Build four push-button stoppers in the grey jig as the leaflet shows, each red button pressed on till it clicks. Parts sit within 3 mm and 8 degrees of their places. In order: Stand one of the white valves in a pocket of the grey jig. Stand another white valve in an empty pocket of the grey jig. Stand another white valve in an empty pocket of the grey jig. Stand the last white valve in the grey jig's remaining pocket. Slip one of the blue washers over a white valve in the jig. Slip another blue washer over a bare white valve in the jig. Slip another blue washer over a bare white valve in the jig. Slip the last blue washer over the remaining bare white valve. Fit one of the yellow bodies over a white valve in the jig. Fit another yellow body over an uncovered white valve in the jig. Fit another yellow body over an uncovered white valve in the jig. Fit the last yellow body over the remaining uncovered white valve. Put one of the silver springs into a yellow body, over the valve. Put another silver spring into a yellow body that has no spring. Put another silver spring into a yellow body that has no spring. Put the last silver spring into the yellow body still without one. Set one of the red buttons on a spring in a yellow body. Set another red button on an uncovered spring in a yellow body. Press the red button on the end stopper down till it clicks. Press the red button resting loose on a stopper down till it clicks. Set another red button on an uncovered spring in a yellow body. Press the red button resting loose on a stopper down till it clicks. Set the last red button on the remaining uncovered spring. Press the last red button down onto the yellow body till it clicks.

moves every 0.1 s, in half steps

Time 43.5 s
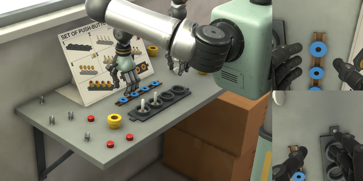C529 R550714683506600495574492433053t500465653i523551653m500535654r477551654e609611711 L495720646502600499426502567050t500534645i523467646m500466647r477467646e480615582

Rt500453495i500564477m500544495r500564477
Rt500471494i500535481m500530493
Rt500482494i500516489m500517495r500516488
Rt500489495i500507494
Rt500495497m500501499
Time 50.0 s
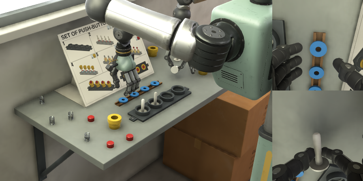C529 R551725703494598480596499470007t500488645i523578645m500512647r477582644e625627717 L495720646502600499426502567050t500534645i523467646m500466647r477467646e480615582

R501524491502514501500
R499518495
R500506496
R501500498500500500500
hold
hold
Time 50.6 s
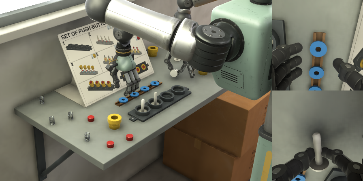C529 R551729703493598480594500466007t500488645i523578645m500512647r477582644e625629717 L495720646502600499426502567050t500534645i523467646m500466647r477467646e480615582

R502506497
R502516497t500509497m500485494r500499500
R501516498t500504499m500494498e490504497
R498512499t500499500m500501500r500501500e488502500
R499504497r500501500
